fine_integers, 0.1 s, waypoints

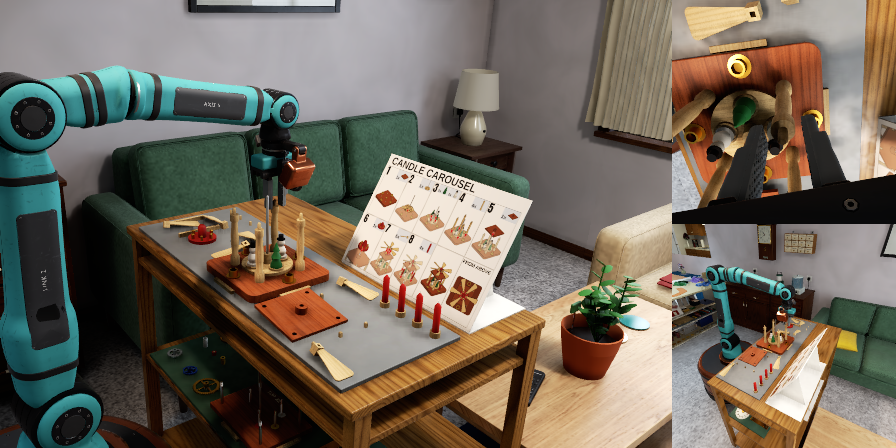R 615 41 167, 0 0 -100, 100 7 0, 30. Base. Camera -205 -1133 675, 61 70 -36, 77 -64 4
61480,4066,16667,-21443,-22932,48,2963,0,0,0

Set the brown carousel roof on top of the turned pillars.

61532,275,21182,-21437,-22953,-28,2963,10,12,0
